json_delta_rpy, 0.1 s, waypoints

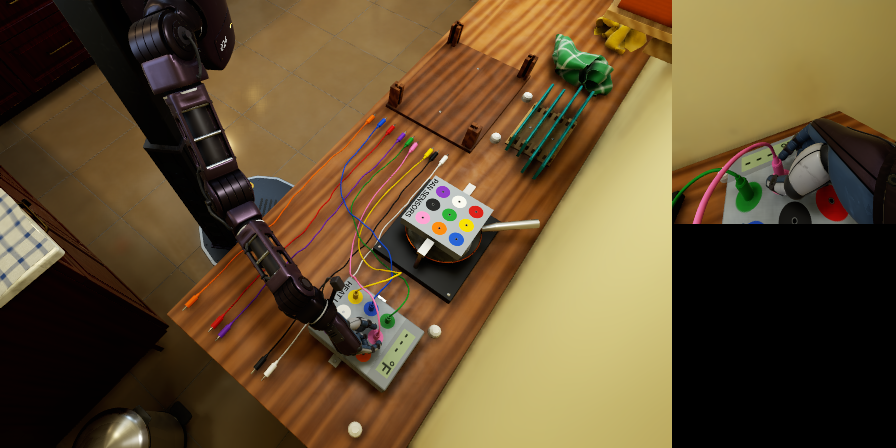R 524 -583 91, 71 29 -64, 35 -94 -3, 12, tips 13 22 105, 13 57 105, 5 36 60, -8 35 52, -19 33 47. Base. Camera 476 -764 942, -7 46 -89, 99 12 -2

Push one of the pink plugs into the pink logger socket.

{"arm": {"position": {"x": 11.9, "y": 8.0, "z": 6.0}, "rotation": {"roll": -4.3, "pitch": 10.0, "yaw": -0.3}, "thumb": {"thumb_x": 0.4, "thumb_y": 0.1, "thumb_z": -0.4}, "index": {"index_x": 0.8, "index_y": -0.1, "index_z": 0.0}, "middle": {"middle_x": 0.0, "middle_y": 1.0, "middle_z": 1.7}, "ring": {"ring_x": 0.0, "ring_y": -0.2, "ring_z": 3.0}, "little": {"little_x": 0.1, "little_y": 0.1, "little_z": 0.9}}}
